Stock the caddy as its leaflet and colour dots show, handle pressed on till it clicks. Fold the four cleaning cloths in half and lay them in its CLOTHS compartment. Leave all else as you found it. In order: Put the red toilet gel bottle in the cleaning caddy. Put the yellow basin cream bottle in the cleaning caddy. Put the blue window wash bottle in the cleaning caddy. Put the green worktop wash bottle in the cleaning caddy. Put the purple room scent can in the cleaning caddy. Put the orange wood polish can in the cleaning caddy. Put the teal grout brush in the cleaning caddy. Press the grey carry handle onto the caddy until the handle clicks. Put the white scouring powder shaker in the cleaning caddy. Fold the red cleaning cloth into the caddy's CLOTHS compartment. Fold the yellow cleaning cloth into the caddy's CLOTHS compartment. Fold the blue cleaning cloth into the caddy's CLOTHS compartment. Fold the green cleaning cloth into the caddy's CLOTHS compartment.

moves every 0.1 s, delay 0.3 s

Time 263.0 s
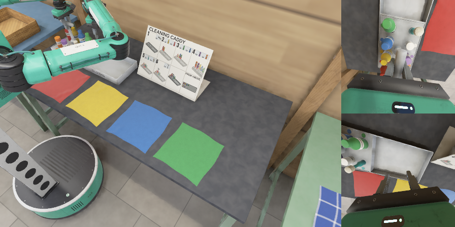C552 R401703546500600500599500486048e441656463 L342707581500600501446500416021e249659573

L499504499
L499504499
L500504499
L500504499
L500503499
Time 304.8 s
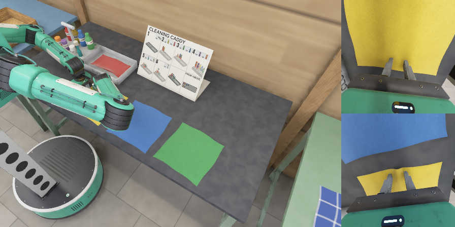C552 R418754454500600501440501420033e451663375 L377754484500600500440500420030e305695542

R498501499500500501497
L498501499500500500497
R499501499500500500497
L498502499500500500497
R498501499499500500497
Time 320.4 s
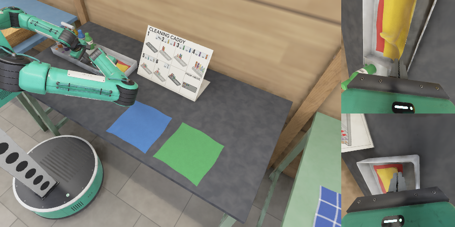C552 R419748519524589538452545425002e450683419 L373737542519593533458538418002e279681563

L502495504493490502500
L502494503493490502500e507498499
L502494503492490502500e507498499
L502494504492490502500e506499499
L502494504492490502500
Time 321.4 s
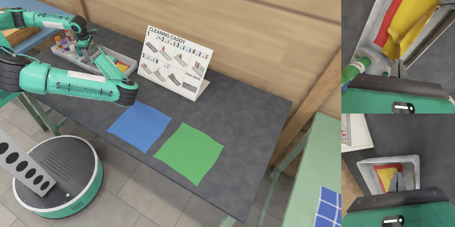C552 R419748519524589538452545425002e450683419 L377731547502600507490507401002e285681562

L506502506500488500500
L506504505500488499500
L505504505500487499500
L505503506501487500500
L506503506501488500500
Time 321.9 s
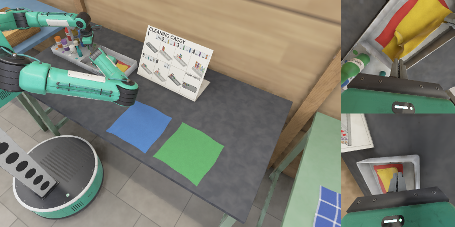C552 R419748519524589538452545425002e450683419 L380731549500600500511500401002e288682560

L506503506500488500500
L505504506500487500500
L505504506501487499500
L506503505501488499500
L506503506500488500500
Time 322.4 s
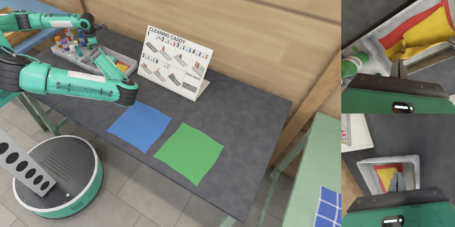C552 R419748519524589538452545425002e450683419 L384733552500600500535500406002e291684558

L506503506500488500500
L506503506500488499500
L506503505500488499500
L505503505500488500500e508498496
L504503504500490500500
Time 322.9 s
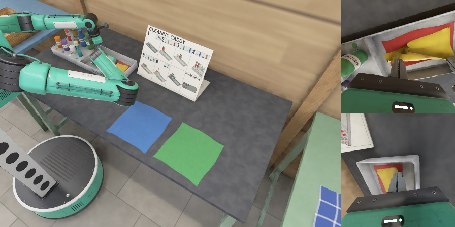C552 R419748519524589538452545425002e450683419 L388735556500600501556501417002e295685555

L503502503500493500500
L501501502500495500500
hold
hold
hold
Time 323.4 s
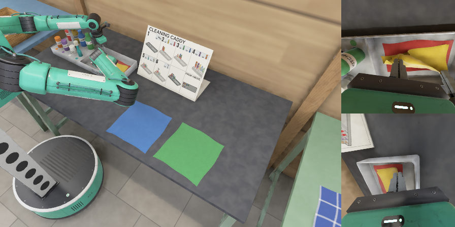C552 R419748519524589538452545425002e450683419 L391738558500600500571500429002e298685553

L498498499500502500500
R499498500 L498498499500504500500
R499496500 L497497500500507499500
R499494500 L496496500500511499500
R499493500 L496495500500513500500
R499492500 L496494500500514500500
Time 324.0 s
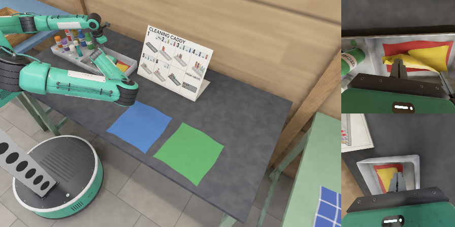C552 R419748519524589538452545425002e450683419 L392737559500600500570500429002e298685553

R499491500501500500500 L496494500500515500500
R499491500 L495493499500515500500
R499491500 L495493499500514500500
R499490500 L495493500500513500500
R499490501 L496493499499513500500
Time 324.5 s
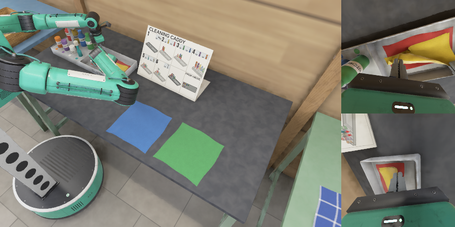C552 R419744519524589538452545425002e451682419 L390735559500600500551500414002e296683555

R500490501 L496493499499513500500
R500490500500500499500 L496492499500513500500
R499490500 L495492499500513500500
R499489501 L495492499500512500500
R499489501 L496491499500512500500e498492504
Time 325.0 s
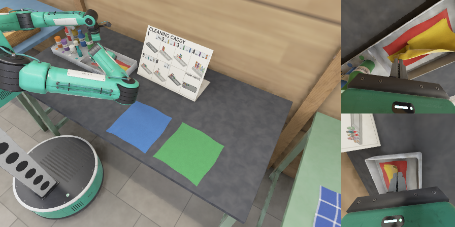C552 R419740520524589539452545425002e451680419 L388732559500600499527499404002e295681557

R500489500 L496491499500512500500e498492504
R500489500 L496492498500511500500e498493503
R499488501 L496491498500511499500e499496502
R499487501 L496490498500511499500e498496502
R500487501 L495491498500510500500
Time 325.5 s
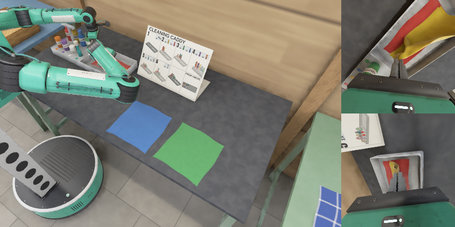C552 R419734520525589539452546425002e452678419 L386728558500600500503500400002e293678559

R500488501 L496491498501510500500
R500488502499500501500 L496491498501510500500
R500486503 L496489498502509499500
R500486503498500501500 L496489498503509498500
R501486503497500501500 L495489498504509498500
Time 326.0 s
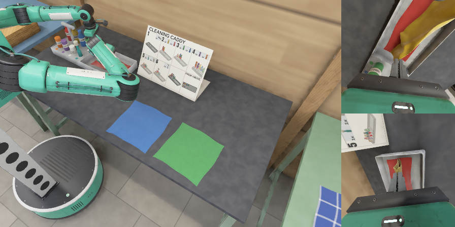C552 R420728521525589538452546425002e453675420 L385723557501600500483500401002e291675561

R502485504497501502500 L495488498505509499500
R502484504496501502500 L496488497505509499500
R501484504496500502500 L496488497505508498500
R501483505496500502500 L496487498506508497500
R502483505496500502500 L496487497506508497500
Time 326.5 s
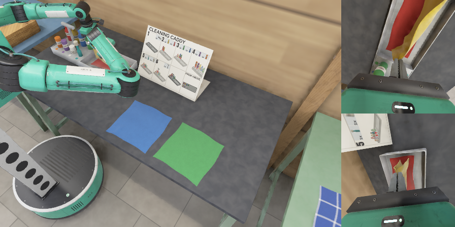C552 R421721523522591535450541423002e454672423 L383718557504600507467507406002e289672563

R502483505495500503500 L496487497506508497500
R502484505495500503500 L496487497506507497500
R502485504496500502500e500490510 L496489497505506498500
R501490503 L497492498504504499500
R500493502498500501500 L498494499502502499500
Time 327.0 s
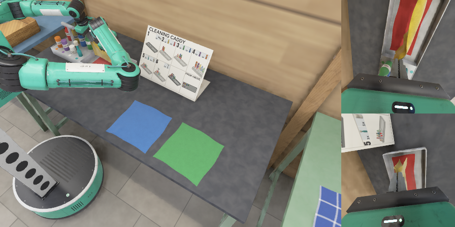C552 R423712525517595527448532420002e454668428 L382711555510598516453519414002e285669565

L498497499501501499500
R499498500
hold
hold
hold
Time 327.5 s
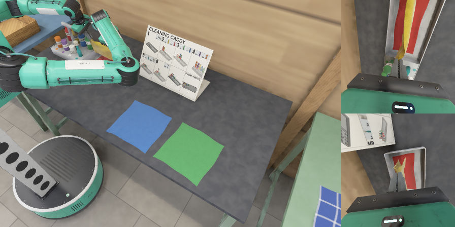C552 R424708527514597522448526419002e454664431 L381708555514597522448526418002e284667567

hold
hold
hold
hold
hold
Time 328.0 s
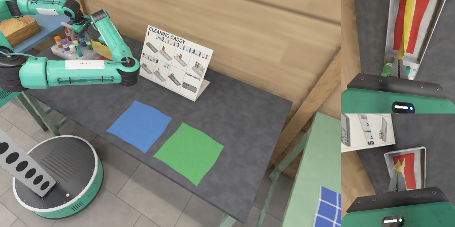C552 R424708527514597522448526419002e454664431 L381708555514597522448526418002e284667567

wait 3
R500498502 L500498502
R503498506500499500500 L502498505
R505499511500498500500 L504499508500499500500
R508499515500498500500 L506500512500497500500
R510499519500497500500 L507499515501497500500
R511499520501497499500 L507499516501497499500
R510501520501497499500 L507502515500497499500
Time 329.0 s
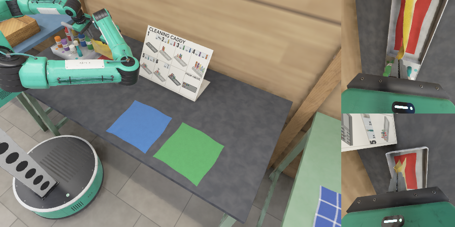C552 R425708530514597522449526418002e453664433 L382708557514597521449526418002e284666566

R509505518500497500500 L507505514500497500500
R507512514500498500500 L505512510
R504519509 L503519506501499500500e503507497
R502521505501499499500 L501522503501499499500e501507498
R500521502 L500521501e501510497
